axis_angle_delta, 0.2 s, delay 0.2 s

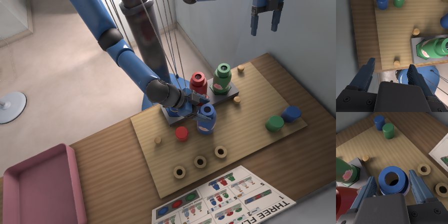R 566 27 194, 31 64 -70, 90 -44 0, 70. L 390 388 268, 41 -12 -91, -29 -96 0, 70. Base. Camera 824 -145 829, -45 5 -89, 40 90 -15

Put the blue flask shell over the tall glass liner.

right position: 0.0 0.0 -0.2; rotation: 0.30 -0.95 -0.04 0.3; gripper: 4.7
left position: 0.0 0.0 0.0
base: 0.0 0.0 0.0
